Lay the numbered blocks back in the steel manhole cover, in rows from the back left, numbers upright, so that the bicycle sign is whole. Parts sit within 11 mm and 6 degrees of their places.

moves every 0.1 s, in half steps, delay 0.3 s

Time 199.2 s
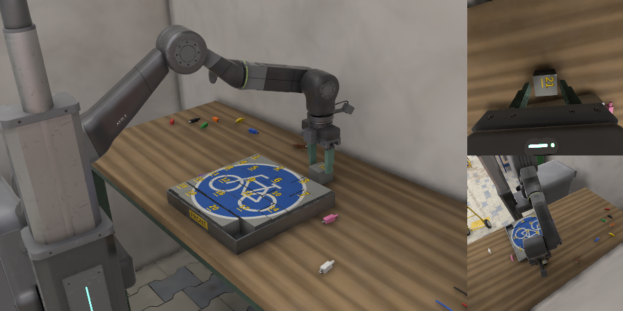C526 R548676567500600500550500413060e464583548

R496500502500500500490
R496500502500500500490
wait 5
R498482500
R498462500
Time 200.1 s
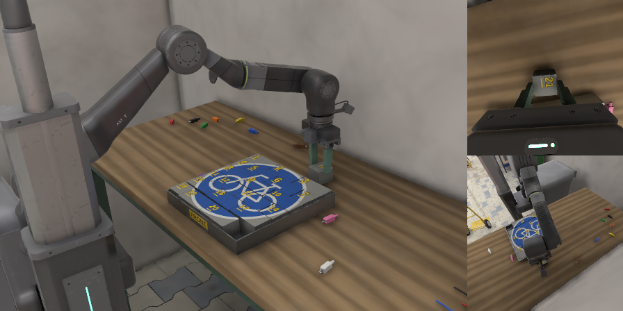C526 R549676567500600500550500413048e464583548

R498440500
R496432498
R487444487500490500500
R475460472500478500500
R457472450500466500500
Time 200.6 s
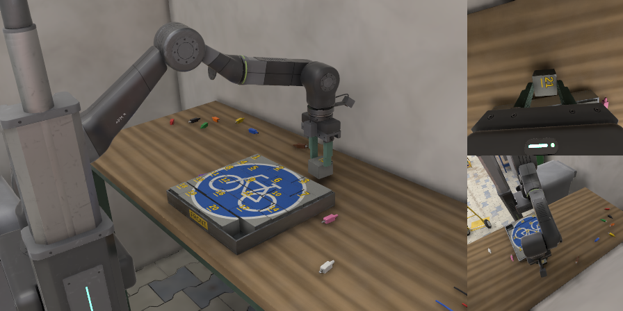C526 R548668567500600500550500413048e462579547

R444476432500454500500
R433484419500446500500
R430492415498442500500
R428496413498440500500
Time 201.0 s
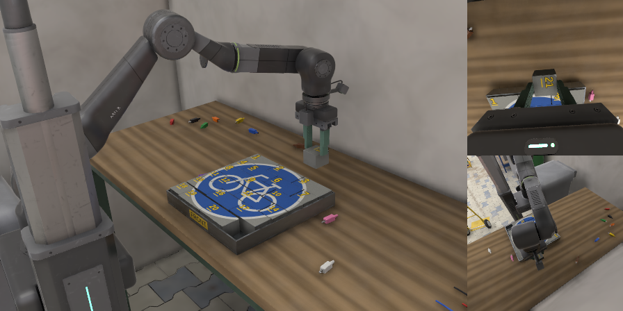C526 R540659557500600501570500428048e455567540

R430496413500438500500
R430496413500438500500
R428498415500440500500
R428498415498440502500
